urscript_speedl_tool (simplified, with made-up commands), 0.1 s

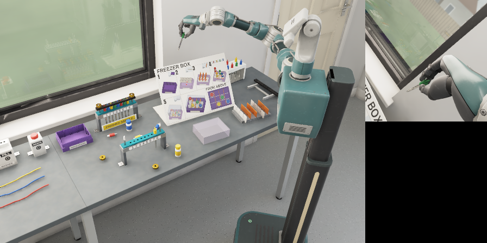R 12 765 1743, -33 90 28, -80 -43 41, 5, tips 15 37 124, 24 56 125, 6 57 125, -10 42 56, -22 42 51. Base. Camera 1163, 0 61 80, 100 -1 0

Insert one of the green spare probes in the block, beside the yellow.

speedl(in_tool([0.231, 0.032, -0.023, -0.01, 0.12, 0.06]), a=5)
rq_move(255)
set_thumb([0.000, 0.000, 0.000])
set_index([0.000, 0.000, 0.000])
set_middle([0.000, 0.000, 0.000])
set_ring([0.000, 0.000, 0.000])
set_little([0.000, 0.000, 0.000])
set_base([0.000, 0.000, 0.00])
